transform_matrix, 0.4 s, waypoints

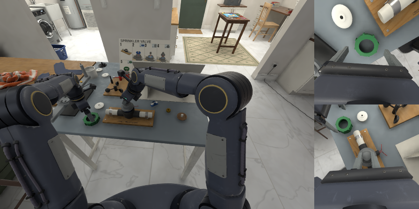R 543 112 142, 28 46 -85, 85 -52 0, 24. L 542 339 64, 0 0 -100, -81 -59 0, 110. Base. Head -6 46. Camera 54 -7 605, 69 -7 -72, -10 -100 0
right matrix: 0.445 0.852 0.276 0.543 0.719 -0.524 0.456 0.112 0.533 -0.004 -0.846 0.142; gripper: 0.024
left matrix: 0.590 -0.808 -0.001 0.542 -0.808 -0.590 -0.004 0.339 0.003 0.003 -1.000 0.064; gripper: 0.110
base: 0.000 0.000 0.000
head: -0.099 0.799

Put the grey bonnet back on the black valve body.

right matrix: 0.445 0.852 0.276 0.542 0.719 -0.524 0.456 0.112 0.533 -0.005 -0.846 0.139; gripper: 0.011
left matrix: 0.556 -0.831 -0.002 0.542 -0.831 -0.556 -0.005 0.339 0.003 0.004 -1.000 0.053
